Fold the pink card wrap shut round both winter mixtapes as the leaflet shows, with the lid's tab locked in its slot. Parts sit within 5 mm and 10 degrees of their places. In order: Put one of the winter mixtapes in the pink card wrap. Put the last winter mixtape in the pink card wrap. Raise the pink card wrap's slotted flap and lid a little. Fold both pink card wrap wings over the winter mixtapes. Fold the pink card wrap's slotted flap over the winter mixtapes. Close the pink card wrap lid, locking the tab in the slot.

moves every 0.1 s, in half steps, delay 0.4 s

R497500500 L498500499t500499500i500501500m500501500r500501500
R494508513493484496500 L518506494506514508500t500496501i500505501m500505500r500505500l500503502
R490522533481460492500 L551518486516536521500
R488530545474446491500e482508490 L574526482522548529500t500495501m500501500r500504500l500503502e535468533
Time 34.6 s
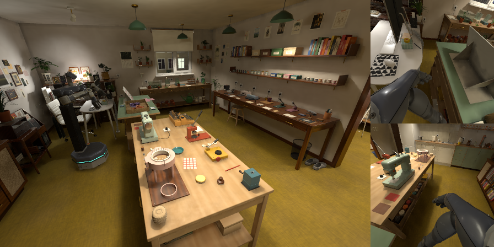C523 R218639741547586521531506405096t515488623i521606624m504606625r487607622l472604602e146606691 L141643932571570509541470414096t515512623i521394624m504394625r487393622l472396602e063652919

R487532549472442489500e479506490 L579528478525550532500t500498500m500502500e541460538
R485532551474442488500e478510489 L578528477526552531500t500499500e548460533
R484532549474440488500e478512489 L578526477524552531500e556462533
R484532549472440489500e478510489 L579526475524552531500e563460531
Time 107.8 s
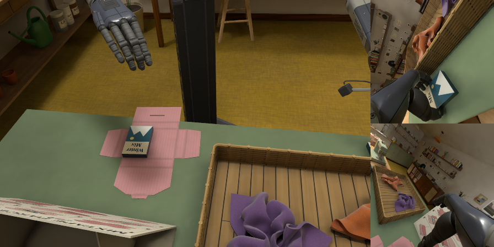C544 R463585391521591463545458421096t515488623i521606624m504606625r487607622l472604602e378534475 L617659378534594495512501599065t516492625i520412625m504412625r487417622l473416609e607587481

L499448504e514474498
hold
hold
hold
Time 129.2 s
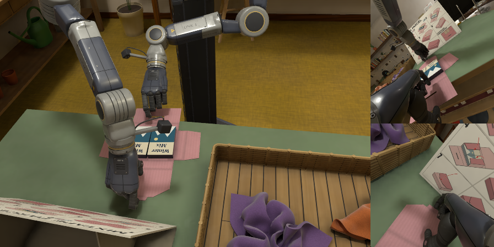C544 R454659362503595531492531405036t515512611i515583612m506543574r490540566l478540559e417565430 L456660431497595469508531595037t515489612i515418613m506456574r490460566l479461560e538615481

R502496510i500497500 L502496498
Ri500496500
R501496508i501494500
R500496510 L502496500t500498500
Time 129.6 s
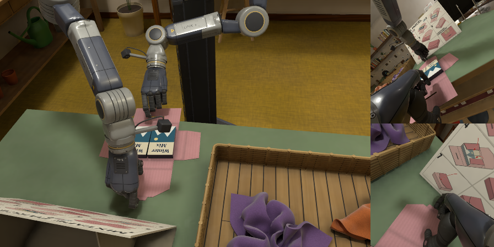C544 R454659362503595531492531405037t515512611i515584613m506543574r490540566l478540559e416565431 L456660431497595469508531595037t515489611i515418613m506456574r490460566l479461560e538615481

Ri501492499
R502498510
Ri501491498
R502500510i501490498
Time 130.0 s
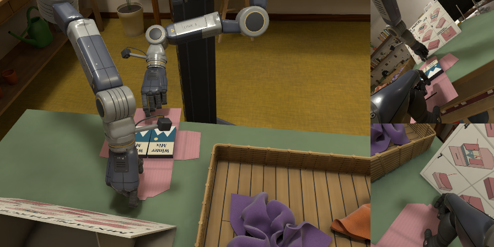C544 R454658363503595531492531405038t515512611i515586613m506543574r490540566l478540559e415564431 L456660431497595470508531595037t515489611i515418613m506456574r490460566l479461560e538615481

R504500513 Lt499497499
Ri501490499
Lt499496499
Ri500495501
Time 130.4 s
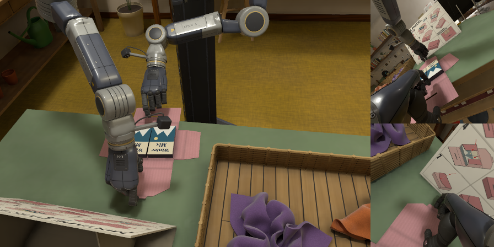C544 R454658363503595530492531405037t515512611i515585613m506543574r490540566l478540559e415564431 L456660431497595470508531595037t516489612i515418613m506456574r490460566l479461560e538615481

R502500502
Ri499501501
Ri499503501 Lt500499500
R500498500i499504501
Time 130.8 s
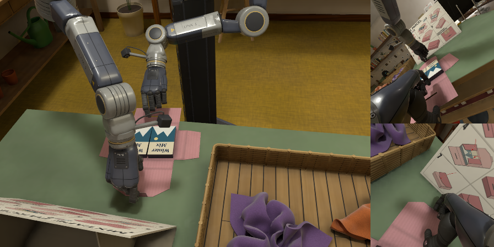C544 R454658364503595531492531405033t515512611i516576612m506543574r490540566l478540559e415564431 L456660431497595469508531595035t515488611i515418613m506456574r490460566l479461560e538615481

R493498491i499505501 L502500502
R484498483i499506501 L502502502
R470502487i500505500 L504504503t500500501
R464504497 L503502505
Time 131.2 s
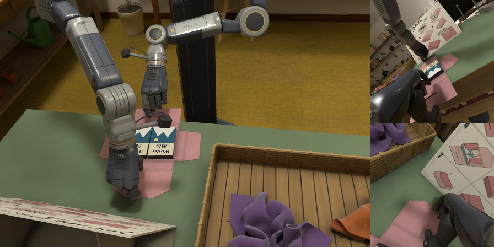C544 R454658364503595531492531405033t515512611i516575612m506543574r490540566l478540559e415564431 L456660431497595469508531595035t515487611i515418613m506456574r490460566l479461560e538615481

R475506506 L501500504t500501501
R490506515
R499502520 L500500498
R501500520 L501498494
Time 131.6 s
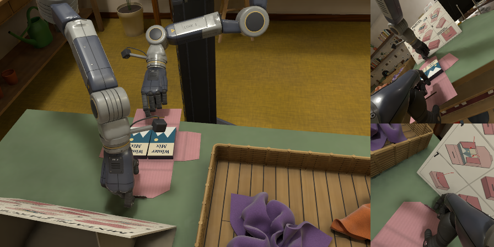C544 R449659361503595531492532405036t515512611i515581613m506543574r490540566l478540559e414566432 L456660431497595469508531595035t515487612i515418613m506456574r490460566l479461560e539615481

R502498512e496492501 Lt500501499
R503496507e503492496
R503492505i500498500 L502498500
R502490502i500497500 L502496502
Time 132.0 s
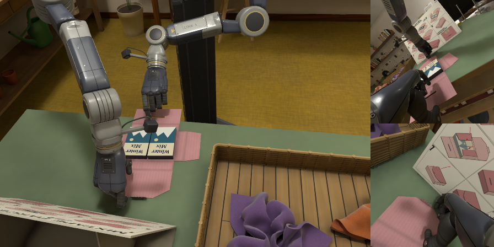C544 R446659364503595531492531405036t515512611i515582612m506543574r490540566l478540559e411565434 L456660431497595469508531595036t515488612i515418613m506456574r490460566l479461560e538615481

R501494494i500496500 L503498507t500499500
R500500490 L503500509
R501506492i500499500 L501500508
R500506498i500501500 L501500506
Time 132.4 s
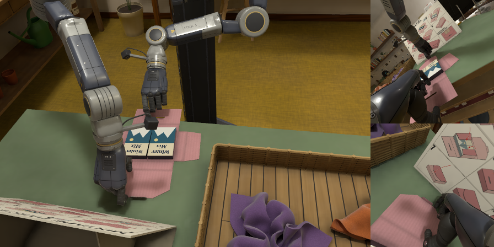C544 R446659365503595531492531405037t515512611i515584613m506543574r490540566l478540559e411564433 L456660430497595469508531595037t515489611i515418613m506456574r490460566l479461560e538615481

R501504506 L502500502
R502500512 L502500500
R502500516 L500500498
R502500514 L501498496
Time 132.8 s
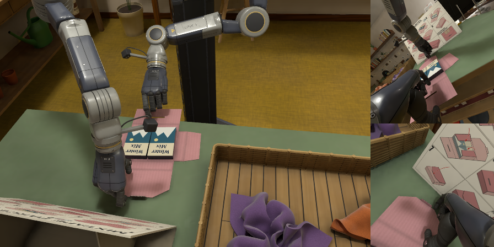C544 R446659363503595531492531405035t515512611i515581613m506543574r490540566l478540559e412565433 L456660431497595469508531595036t515488611i515418613m506456574r490460566l479461560e539615482

L500498498
hold
hold
R503500507500500500500 L502498500500500500500
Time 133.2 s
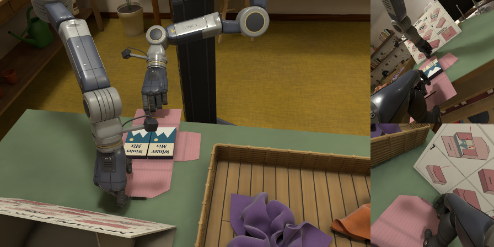C544 R446659364503595531492531405036t515512611i515582612m506543574r490540566l478540559e411565434 L456660431497595469508531595036t515488611i515418613m506456574r490460566l479461560e538615481

L502494500502500500500
R501498506500500502500 L502492500
R501494504i500497500 L502492502500500500500
R501490504i500497500 L502490502498500500500t500499500
R504488503502500498500i501496500 L502488502
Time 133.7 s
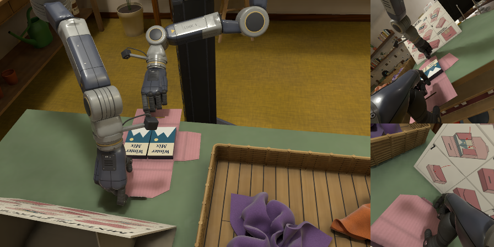C544 R446659365503595530492530405037t515512611i515584613m506543574r490540566l478540559e410564434 L456660430497595470508530595036t515489612i515418613m506456574r490460566l479461560e538615481

R502486502i501496500 L502486502496500499500
R502484502504500501500 L502486500496500501500
R501482504504500501500i500496500 L500484500496500501500t500498500
R503480505504500499500 L500482500494500501500
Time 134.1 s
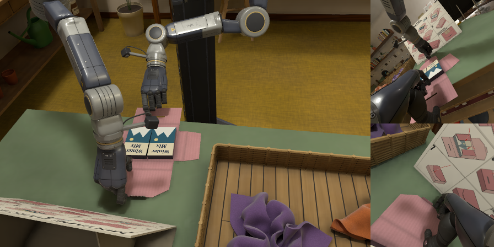C544 R446658365502595530491530405037t515512611i515584613m506543574r490540566l478540559e410563434 L456658430497595470508530595037t515489612i515418613m506456574r490460566l479461560e539615481

R503478507504500499500 L500480498494500501500
R501476506504500501500 L502480498494500499500
R501476508506500501500e503484496 L503478496494500499500
R503476509506500499500e503482496 L501478494494500501500
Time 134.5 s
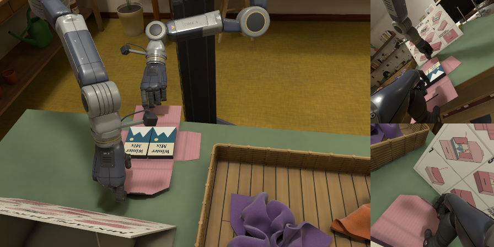C544 R446655365503594533492533406036t515512611i515583613m506543574r490540566l478540559e410562434 L456655430497594467508533594037t515489612i515418613m506456574r490460566l479461560e539615481

R502476510506500499500 L501478494492500501500
R502476512506500499500i501497499 L501478492492500501500t501498499
R502474514506500499500 L500478490494500501500
R502474514506500501500 L500480490494500501500
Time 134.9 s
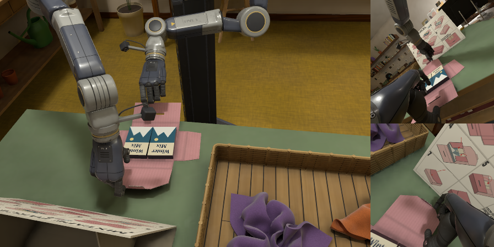C544 R446650366503593536492536407036t515512611i515582613m506543574r490540566l478540559e409558433 L456651429497593463508537592037t515489612i515418613m506456574r490460566l479461560e539614480

R502484510 L501488494
R503494507502500500500
Lt500499500
Ri500498500
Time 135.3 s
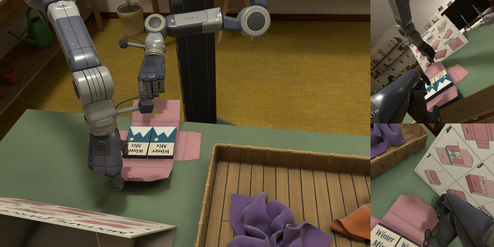C544 R447644368504591540492541409036t515512611i515581612m506543574r490540566l478540559e408555434 L456646427496591458508542590036t515488611i515418613m506456574r490460566l479461560e539614479

R502500502 L502500502
R500504498 L503502507
R499510492498500500500 L504508513502500500500
R501526482492500501500 L505524523506500499500t500499501e506504503
